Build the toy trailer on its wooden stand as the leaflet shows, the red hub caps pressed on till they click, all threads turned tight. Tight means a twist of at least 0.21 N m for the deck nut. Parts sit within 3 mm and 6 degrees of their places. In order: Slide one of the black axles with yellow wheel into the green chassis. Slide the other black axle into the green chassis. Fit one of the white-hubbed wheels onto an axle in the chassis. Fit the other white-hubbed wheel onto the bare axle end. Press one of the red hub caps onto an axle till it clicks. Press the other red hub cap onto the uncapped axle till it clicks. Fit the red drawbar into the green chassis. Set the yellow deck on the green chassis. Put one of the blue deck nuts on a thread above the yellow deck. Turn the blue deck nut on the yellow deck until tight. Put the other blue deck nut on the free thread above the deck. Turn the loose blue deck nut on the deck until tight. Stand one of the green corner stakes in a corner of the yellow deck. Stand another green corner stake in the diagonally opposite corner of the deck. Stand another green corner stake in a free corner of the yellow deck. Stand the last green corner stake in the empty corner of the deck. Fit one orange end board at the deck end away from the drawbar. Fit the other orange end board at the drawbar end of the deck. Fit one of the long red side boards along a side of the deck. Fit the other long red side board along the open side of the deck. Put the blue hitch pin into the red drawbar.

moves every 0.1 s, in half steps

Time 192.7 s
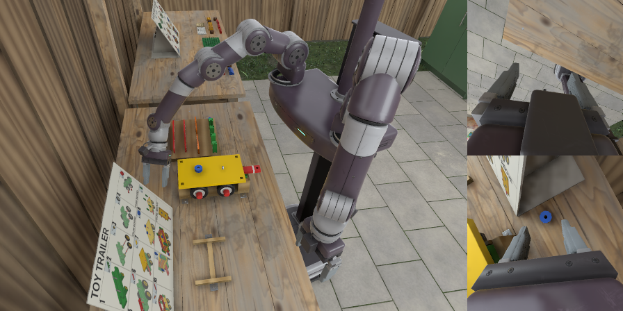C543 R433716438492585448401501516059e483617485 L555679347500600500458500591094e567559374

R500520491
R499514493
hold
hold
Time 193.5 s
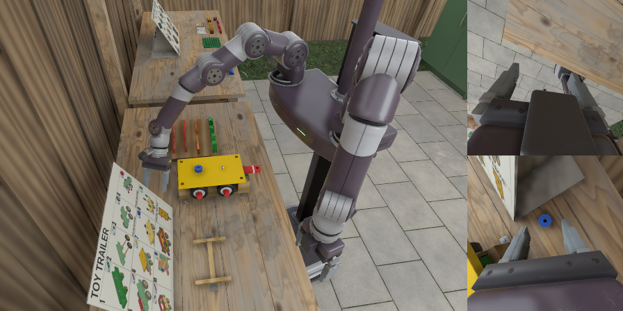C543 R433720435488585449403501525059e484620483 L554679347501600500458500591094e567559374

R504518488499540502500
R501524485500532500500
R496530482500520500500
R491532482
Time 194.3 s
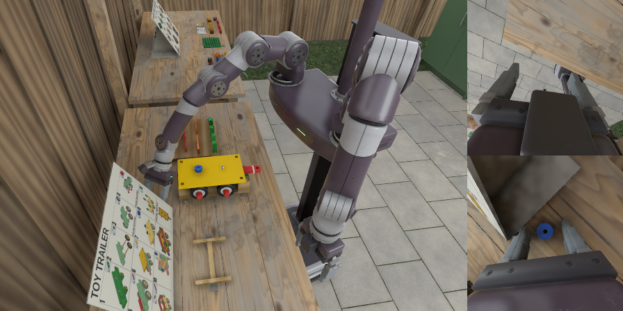C543 R431729429477585453410500544059e486629478 L554679347501600500458500591094e567559374

R502498501500500500460
R501496503499500502460
R501498503499500502472
hold
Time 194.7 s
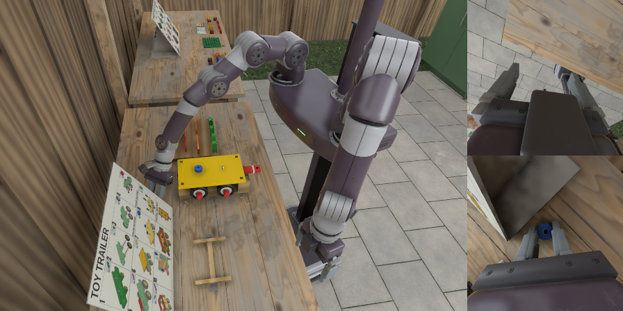C543 R431729429477585453410500544028e486629478 L554679347501600500458500591094e567559374

hold
hold
R501474503
R501448503
R494416506
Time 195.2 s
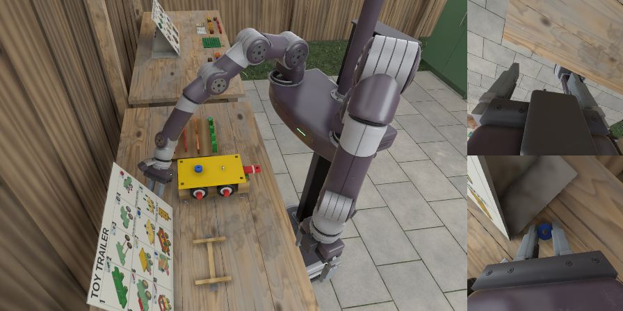C543 R431724429476585453410499544028e486624478 L554679347501600501458500591094e567559374

R488398510
R478380516
R473372522
R473370529
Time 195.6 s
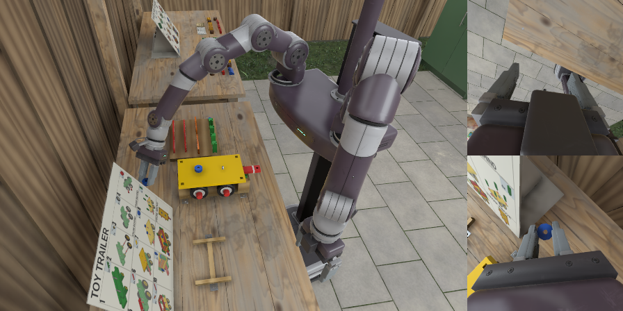C543 R427702432476585453410499544028e485604480 L554679347501600501458500591094e567559374

R483372536
R513382548
R549398553
R586430555
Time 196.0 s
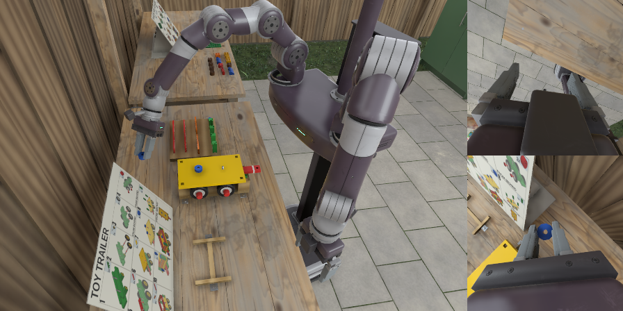C543 R428678441476585452410499544028e490582486 L554679347501600501458500591094e567559374

R613462548
R629488539499496497500
R634500528
R637510516502494496500
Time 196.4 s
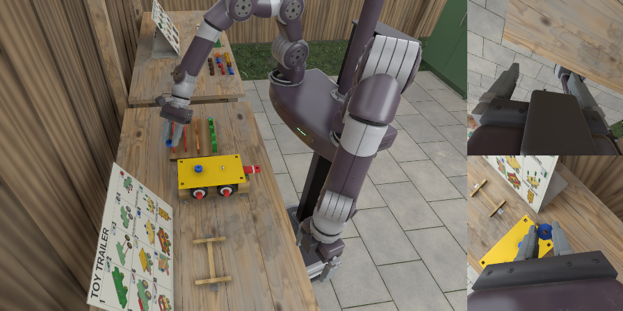C543 R453673448477584452410499543028e507570492 L555679347501600501458500591094e567559374

R636516508501492498500
R637524502499492497500
R633530500499492497500e573504507
R621542498501492498500e554516501 Le499500502
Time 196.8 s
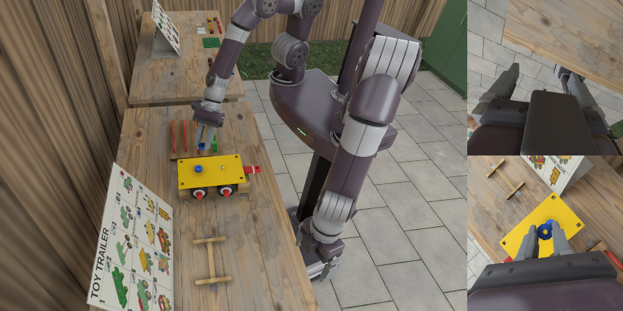C543 R477677449479585451408500539028e524569495 L554679347501600501458500591094e567559374

R603554498e533524493 Le498500499
R565552501498496499500e507526486
R530540502e493524487 Le498500499
R510522503
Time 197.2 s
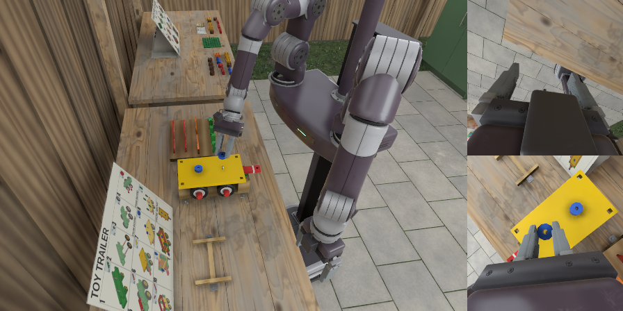C543 R495688448481585450407500536028e527575493 L555679347501600500458500591094e567559374

hold
hold
hold
R503518504
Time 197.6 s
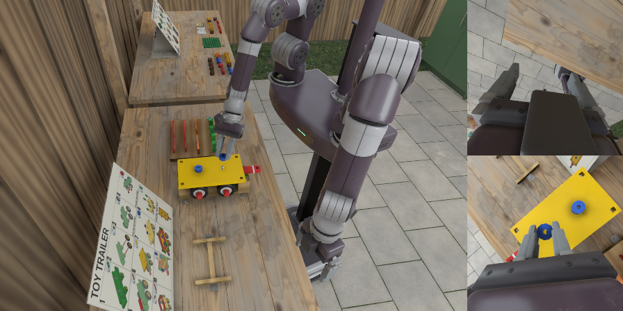C543 R495688448481585450407500536028e527575492 L554679347501600500458500591094e567559374

R503538504e479526484
R501544503e472530481
R499536502502500501500e479526484 Le499502502
R501526503e485518490
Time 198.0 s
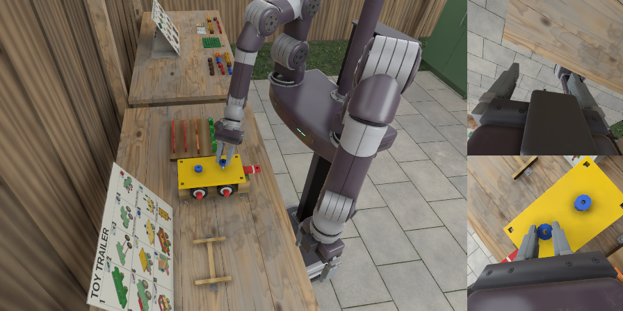C543 R495697449481585451407500536028e523581489 L554679346501600500458500591094e567559374

R503516504
hold
R501502503
hold
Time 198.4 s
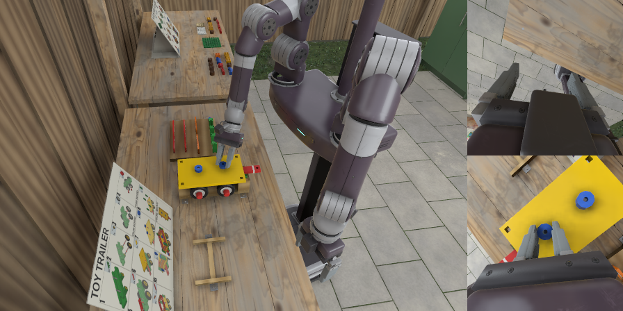C543 R495699449481585451407500536028e521583488 L554679346501600500458500591094e567559374

hold
R501502503
R501506503
Re491504495
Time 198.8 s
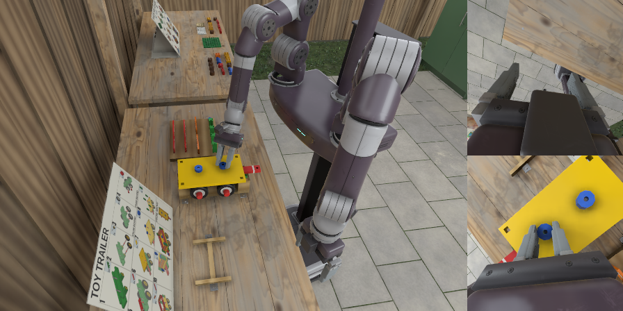C543 R495700449481585451407500536028e521584488 L554679346501600500458500591094e567559374

hold
hold
hold
hold
hold
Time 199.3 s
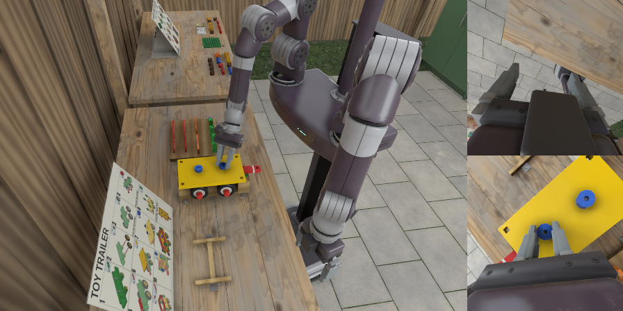C543 R495700449481585451407500536028e520584487 L554679347501600501458500591094e567559374

hold
R501500503500500500522
hold
hold
R502498501
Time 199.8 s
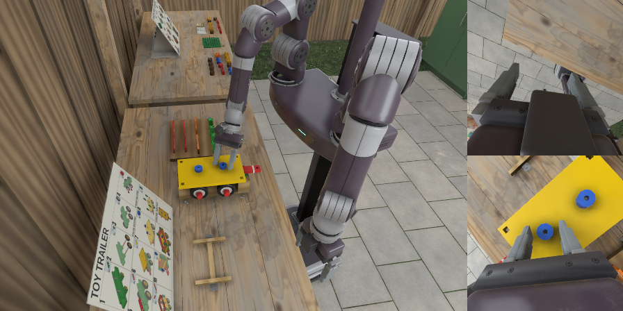C543 R495700449481585451407500536050e520584487 L554679347501600501458500591094e567559374

R504490502502492505500
R503478504505480512500e496476498 Le502500501
R500474504514458521500e490470493 Le504500502
R500482504522434532500e494476490
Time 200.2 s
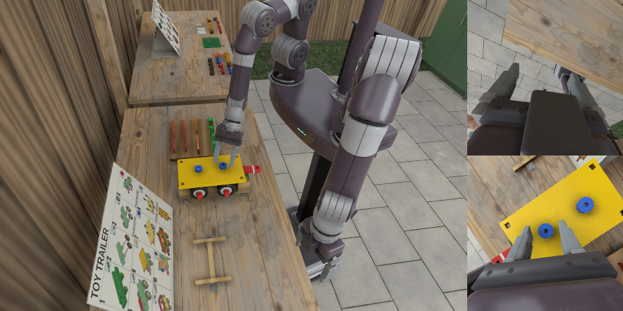C543 R495697449482586452403491521050e520580487 L554679346500600500458500591094e567559374

R501492503527418539500e505488496
R501496503528412542500e508494497
R503496504529408540500
R503494504527408539500e508494497
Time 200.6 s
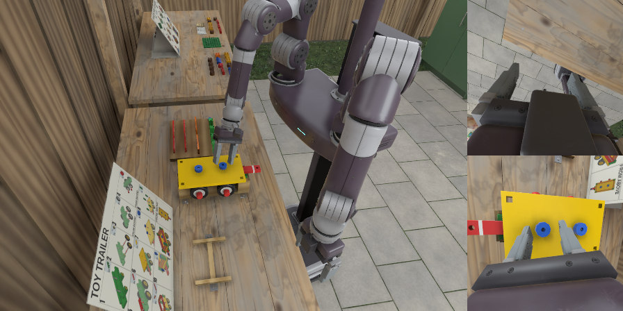C543 R495696449484590459416466457050e521578486 L554679346501600501458500591094e567559374

R501496503526406536500
R501498503525406534500
R501498503524406531500
R501498503524406531500
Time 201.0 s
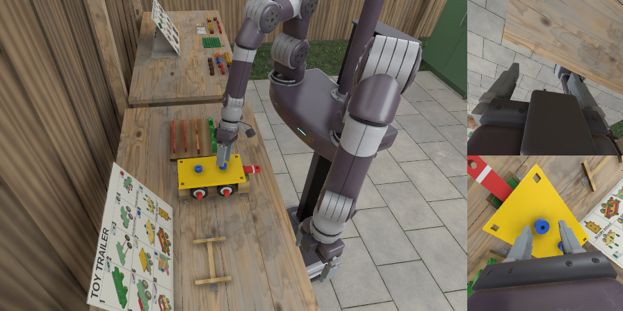C543 R495695449488593466473464411050e522577485 L554679347501600500458500591094e567559374

R501498503523404530500
R502498501522404527500
R503498504521404525500
R501500503522402523500
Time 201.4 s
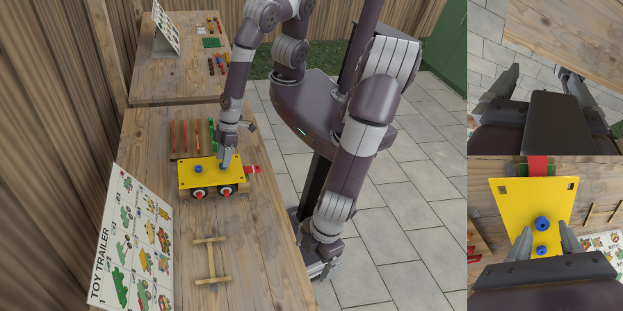C543 R495695449490595472536477409050e521576483 L554679347501600500458500591094e567559374

R501500503521402520500
R502500501519402519500
R503498504517402518500
R503498504518400517500
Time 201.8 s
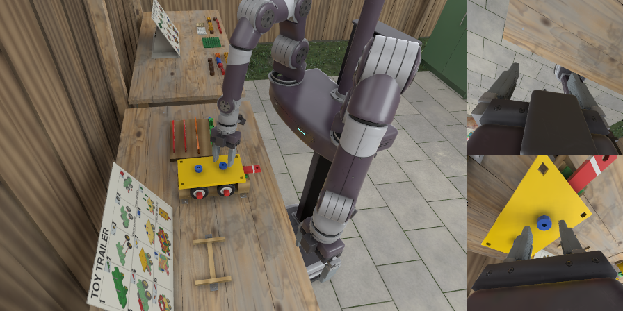C543 R495695449493598481593499463050e517574478 L554679346501600500458500591094e567559374

R501498503518400514500
R501500503517400511500
R501502503515400510500e475492466 Le502500501
R501502503514400507500
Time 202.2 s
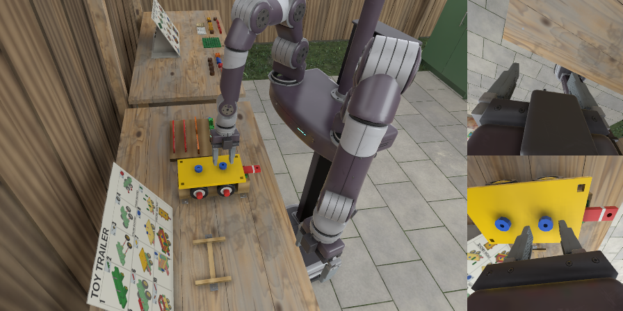C543 R495695450496599488596507526050e513572471 L554679346501600500458500591094e567559374

R503500504515400506500
R502500505513398505500
R501502503512400504500
R501504503511406501500
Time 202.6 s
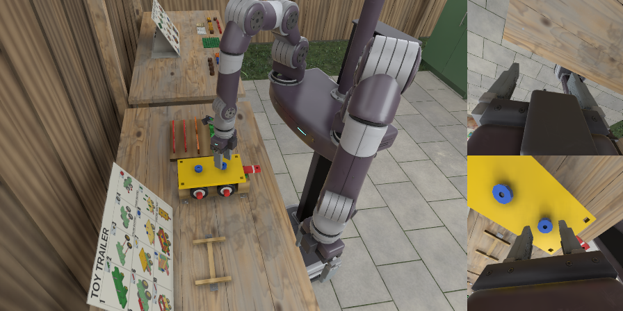C543 R495696450499600495553505585050e509571465 L554679346501600500458500591094e567559374

R501508503509424500500
R500514504505448498500
R501520503503474499500
R501522503500490500500
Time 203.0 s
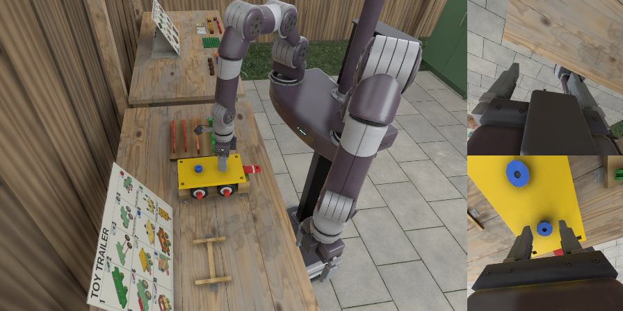C543 R495699450500600501506499600050e508574463 L554679346500600500458500591094e567559374

R501518503
R499508502
R501502503500502500460
R501498503500502500460
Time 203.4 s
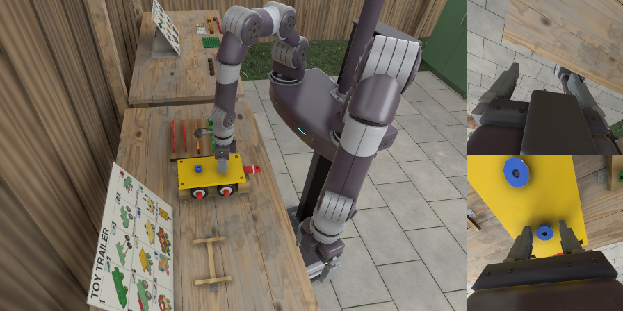C543 R495701450500600501504499600050e507577462 L554679346501600500458500591094e567559374

R501498503500500500460
hold
hold
hold
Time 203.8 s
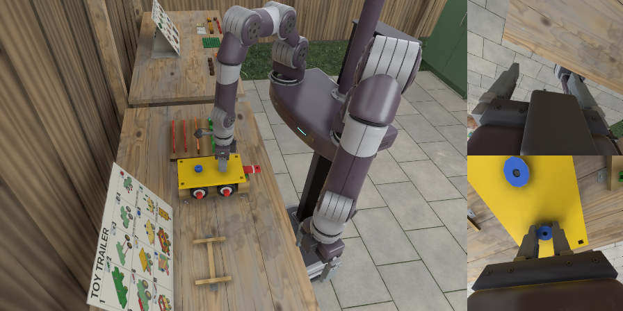C543 R495701450500600501505499600028e507577462 L554679346501600501458500591094e567559374

R501498503498508499500
R501498503498548499500
R501498503500592500500
R501498503500616500500
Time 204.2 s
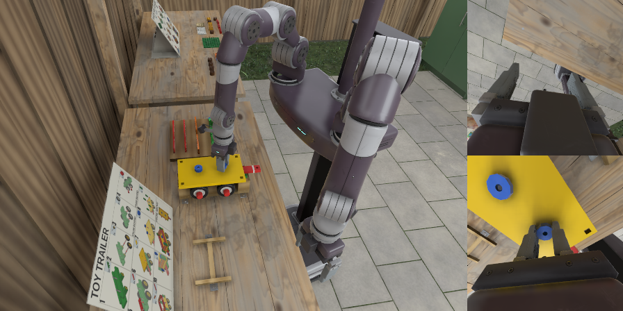C543 R495701450501600501546499589028e507577462 L554679346501600501458500591094e567559374

R501498503500620500500
R503498504497620501500
R503498504497620501500
R503498504500620500500
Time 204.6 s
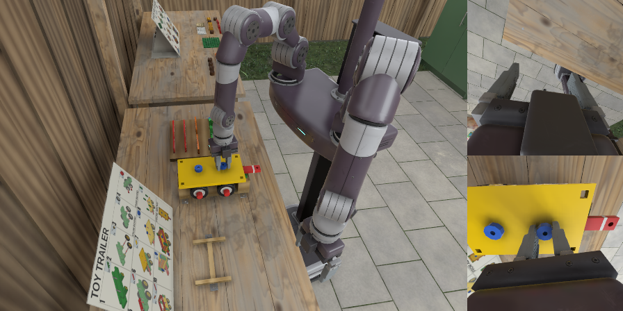C543 R495701450501600500598499522028e507576462 L554679346501600501458500591094e567559374

R503498504500620500500
R503498504500620500500
R503498504498622499500
R503498504498622499500
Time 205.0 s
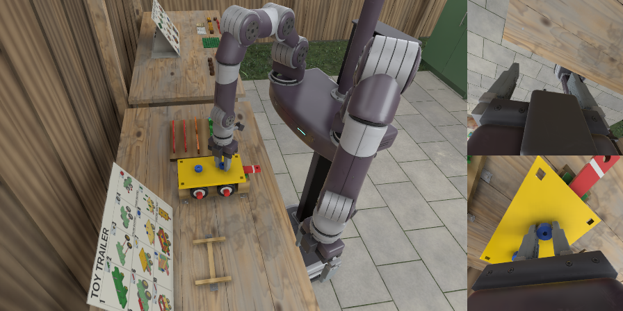C543 R495702450501600500586499449028e506576462 L554679346501600501458500591094e567559374

R503498504500620500500
R504498502500620500500
R504498502500620500500
R504498502497620501500e504502500
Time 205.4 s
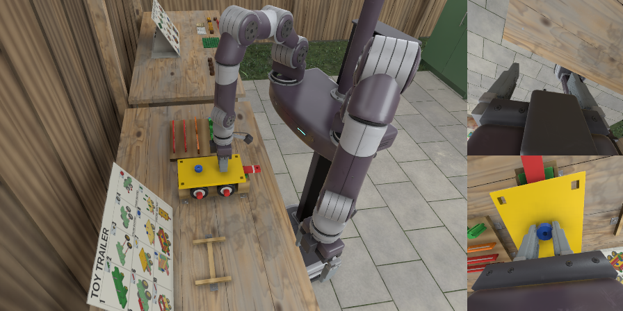C543 R495702450500600500505500400028e506576461 L554679347501600500458500591094e567559374

R504498502497620501500
R504498502498620499500
R504498502498620499500
R502498501498620499500
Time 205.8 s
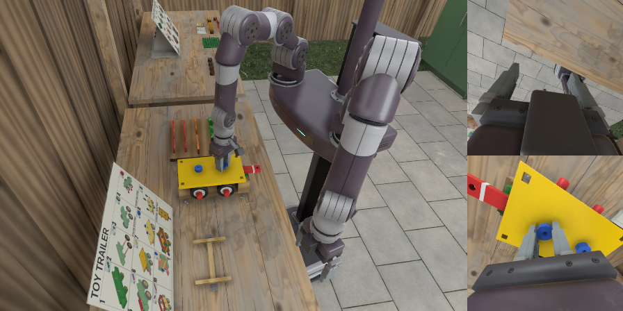C543 R495702450500600500428500431028e506576461 L554679346501600501458500591094e568559375

R502498501500620500500
R502498501499620502500
R502498501497620501500
R501498503497620501500
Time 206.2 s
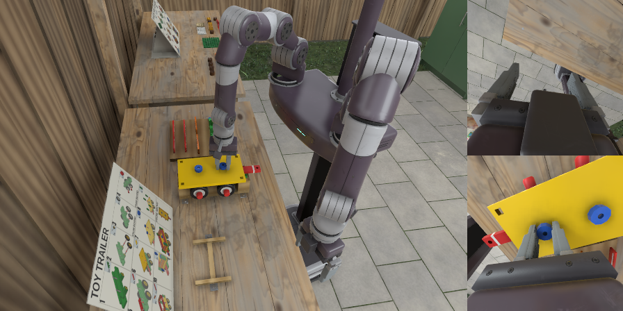C543 R495702450500600501401500510028e506576460 L554679347501600500458500591094e568559375

R501498503499612502500
R501498503500572500500
R501498503497530501500
R501498503499506502500
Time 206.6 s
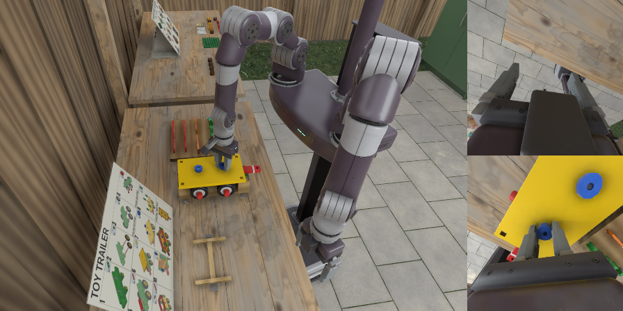C543 R495702450500600501414500551028e506576461 L554679346501600501458500591094e568559375

hold
hold
hold
R501498503500500500514
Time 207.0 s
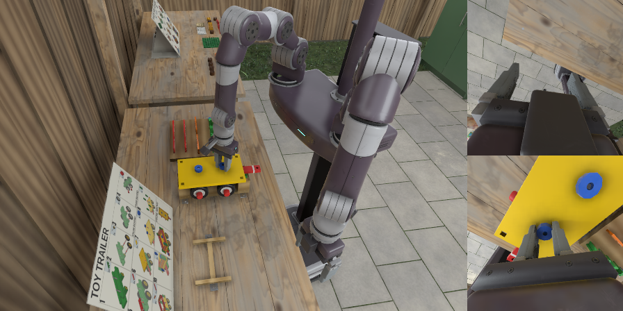C543 R495702450500600501414499551028e506576461 L554679346501600501458500591094e568559375

hold
hold
hold
R499498502499492502500
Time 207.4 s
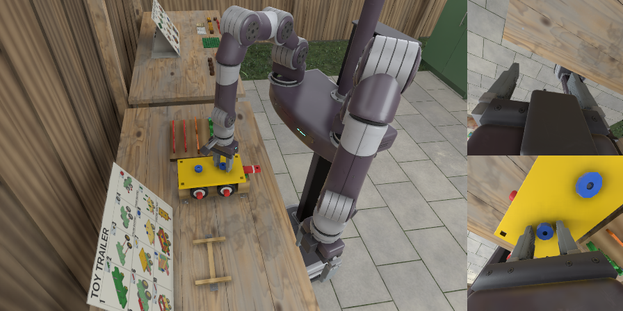C543 R495702450500600501414499551042e506576461 L555679347501600500458500591094e568559375

R501500503499450502500
R501500503500406500500
R501500503500384500500
R501498503500382500500
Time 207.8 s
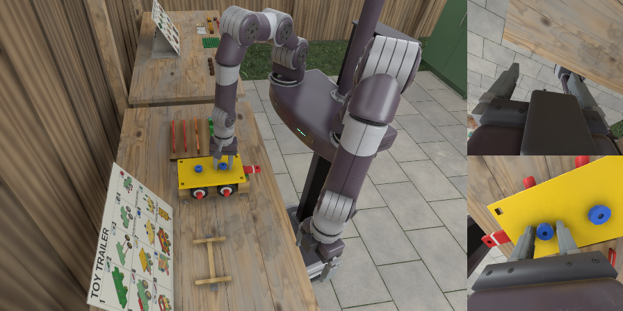C543 R495702450499600500401499488042e505576460 L554679346501600500458500591094e568559375

R502498501500380500500
R502498501500378500500
R501500503500380500500
R501498503500380500500
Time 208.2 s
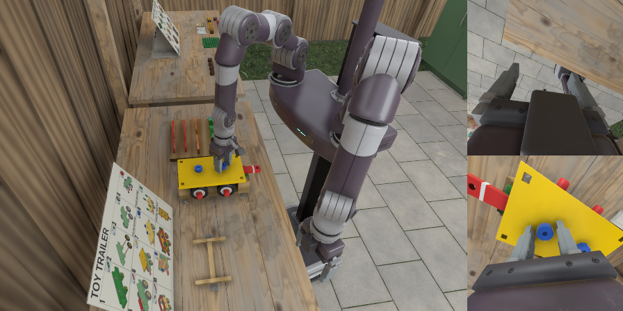C543 R495702450500600500445500417042e505576460 L554679346501600500458500591094e568559375

R503498504500380500500
R501498503500378500500
R501500503500378500500
R501500503500378500500
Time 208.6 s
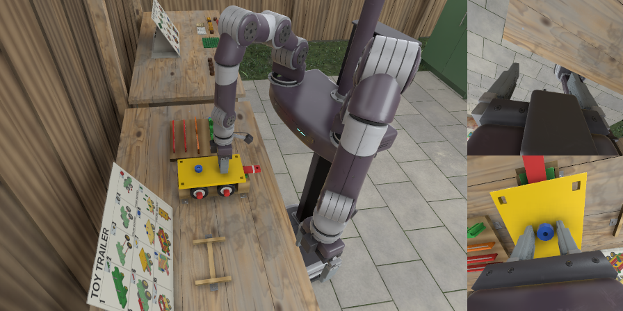C543 R495702450500600500528500404042e505576460 L554679346501600501458500591094e568559375

R501498503500380500500
R501498503500380500500
R501498503500378500500
R501500503500378500500
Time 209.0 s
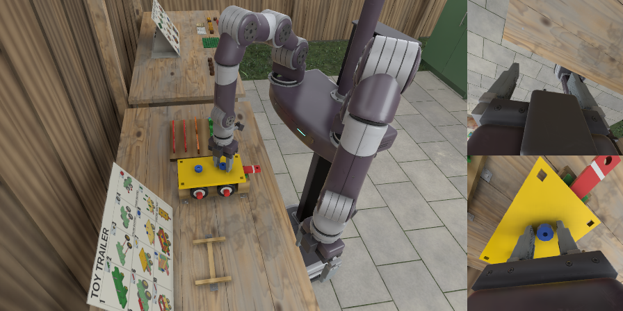C543 R495702450501600500592499460042e505576460 L554679346501600501458500591094e568559375

R501498503499380502500
R501498503499380502500
R501498503500378500500
R501500503500380500500
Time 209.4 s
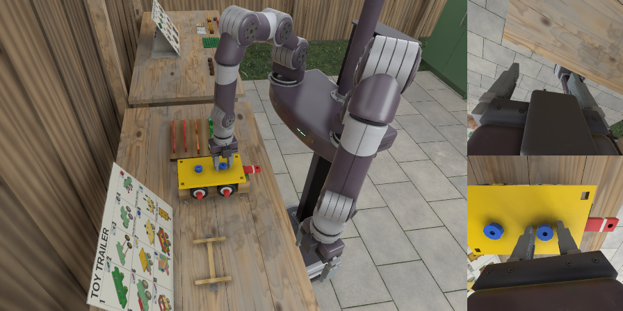C543 R495702450501600500594499534042e505576461 L554679346501600501458500591094e568559375

R501500503500380500500
R501498503501380503500
R501498503501378503500
R502498501500380500500
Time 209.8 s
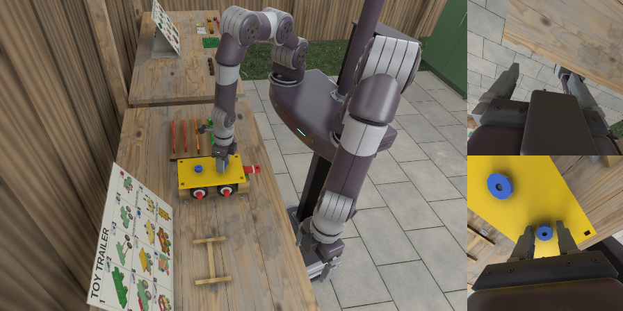C543 R495702450500600501534499594042e506576461 L554679346501600500458500591094e568559375

R502498501500380500500
R501498503500388500500
R501498503500428500500
R501500503500472500460
